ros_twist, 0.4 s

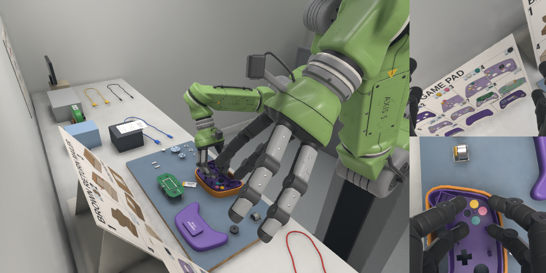R 461 -57 83, -14 50 -85, 96 28 0, 21, tips 18 -19 146, 18 19 147, -18 18 147, -18 -18 147. L 554 361 401, 64 12 -76, -16 -94 -29, 126, tips 18 74 147, 18 -74 147, -18 -74 147, -18 74 147. Base. Camera 654 596 622, -19 -84 -51, -98 22 0

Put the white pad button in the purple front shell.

right_twist: {linear: {x: 0.101, y: -0.144, z: 0.020}, angular: {x: -0.10, y: 0.00, z: -1.07}}
right_gripper: {position: 0.022}
right_thumb: {thumb_x: 0.000, thumb_y: 0.000, thumb_z: 0.000}
right_index: {index_x: 0.000, index_y: 0.000, index_z: 0.000}
right_middle: {middle_x: 0.000, middle_y: 0.000, middle_z: 0.000}
right_ring: {ring_x: 0.000, ring_y: 0.000, ring_z: 0.000}
left_twist: {linear: {x: 0.000, y: 0.000, z: 0.000}, angular: {x: 0.00, y: 0.00, z: 0.00}}
left_gripper: {position: 0.126}
left_thumb: {thumb_x: 0.000, thumb_y: 0.000, thumb_z: 0.000}
left_index: {index_x: 0.000, index_y: 0.000, index_z: 0.000}
left_middle: {middle_x: 0.000, middle_y: 0.000, middle_z: 0.000}
left_ring: {ring_x: 0.000, ring_y: 0.000, ring_z: 0.000}
cmd_vel: {linear: {x: 0.000, y: 0.000}, angular: {z: 0.000}}
